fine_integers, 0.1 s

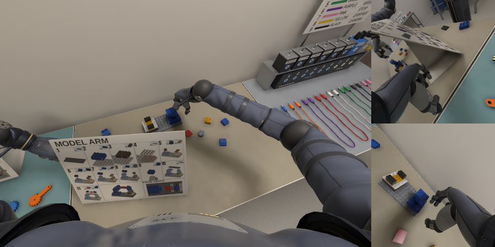R 572 30 118, 1 0 -100, 78 62 1, 42, tips 15 19 124, 24 75 125, 6 75 125, -10 40 66, -21 39 60. L 317 493 78, 0 0 -100, 6 100 0, 30, tips 16 -16 109, 16 -78 110, 6 -43 74, -10 -41 66, -22 -39 60. Base. Head 2 57. Camera 120 3 691, 54 2 -84, 3 -100 0
57190,2964,11805,13579,28211,25,4153,1474,1852,12410,2388,7505,12541,622,7504,12508,-981,4042,6617,-2109,3883,5996,31728,49281,7767,-961,-31390,-69,3011,1633,-1550,10883,1616,-7790,10952,600,-4332,7411,-1008,-4052,6589,-2160,-3870,5974,0,0,0,294,9994

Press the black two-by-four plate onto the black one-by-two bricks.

54823,-1592,10791,11353,29264,-27,4198,1464,1863,12410,2393,7588,12545,625,7514,12508,-984,4051,6622,-2082,3875,5995,26608,50345,8049,-2740,-31287,-67,1656,1733,-2550,10583,1716,-6790,10752,599,-4330,7400,-1011,-4057,6590,-2136,-3866,5980,1,0,0,292,9995
